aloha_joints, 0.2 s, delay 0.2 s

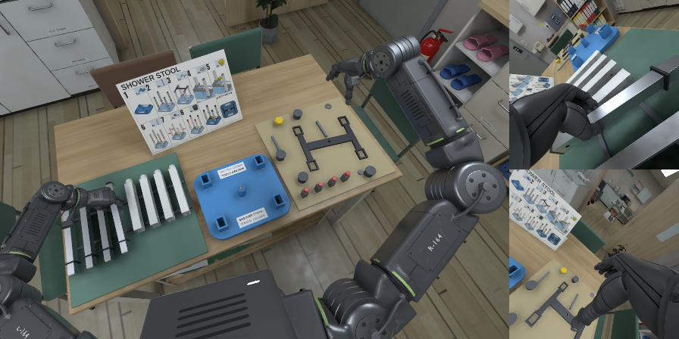R joints 119 62 -102 76 97 -70 5, 596 -399 1149, 0 0 -100, 99 16 0, 81, tips 13 -10 103, 18 89 104, 3 90 105, -11 90 102, -24 88 86. L joints 66 56 -83 62 123 -65 -90, 539 354 815, 3 2 -100, -16 99 1, 15, tips 13 -27 104, 20 -54 105, 5 -54 105, -8 -34 51, -18 -33 45. Torso joints 702. Base. Camera 130 -31 1683, 45 -13 -88, -24 -97 2
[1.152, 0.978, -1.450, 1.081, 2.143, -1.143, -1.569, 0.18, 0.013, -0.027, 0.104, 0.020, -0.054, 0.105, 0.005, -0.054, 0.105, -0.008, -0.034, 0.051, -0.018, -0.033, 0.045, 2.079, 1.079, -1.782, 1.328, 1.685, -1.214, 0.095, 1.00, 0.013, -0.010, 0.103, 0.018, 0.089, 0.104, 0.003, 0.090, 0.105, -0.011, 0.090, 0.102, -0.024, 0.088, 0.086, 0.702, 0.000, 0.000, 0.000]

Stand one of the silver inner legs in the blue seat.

[1.326, 1.097, -1.553, 1.648, 1.764, -0.829, -1.090, 0.00, 0.014, -0.043, 0.098, 0.019, -0.046, 0.102, 0.004, -0.046, 0.101, -0.008, -0.035, 0.048, -0.018, -0.034, 0.044, 2.079, 1.077, -1.782, 1.323, 1.686, -1.214, 0.092, 1.00, 0.013, -0.010, 0.103, 0.018, 0.089, 0.104, 0.003, 0.090, 0.105, -0.011, 0.090, 0.102, -0.024, 0.088, 0.086, 0.702, 0.000, 0.000, 0.000]
